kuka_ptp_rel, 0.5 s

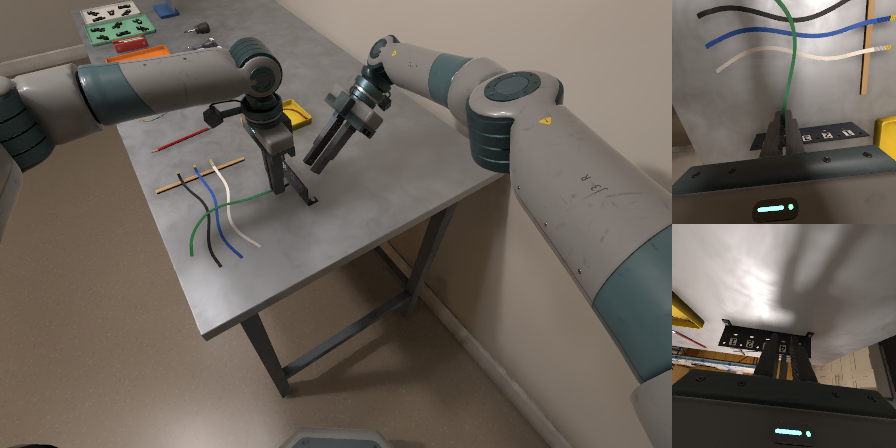R joints 85 -1 -112 28 -27 85 74, 700 76 46, -41 59 -70, -81 -58 -1, 22. L joints 84 31 -90 93 84 -87 7, 646 151 30, 0 0 -100, 82 58 0, 6. Torso joints 656. Camera 133 5 554, 62 2 -79, 4 -100 0

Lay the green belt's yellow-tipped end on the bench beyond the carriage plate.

R: PTP_REL {A1 -0.39, A2 -0.12, A3 0.01, A4 1.61, A5 -0.22, A6 -1.49, A7 0.88}
L: PTP_REL {A1 -0.01, A2 0.01, A3 0.01, A4 -0.05, A5 0.01, A6 0.01, A7 -0.05}
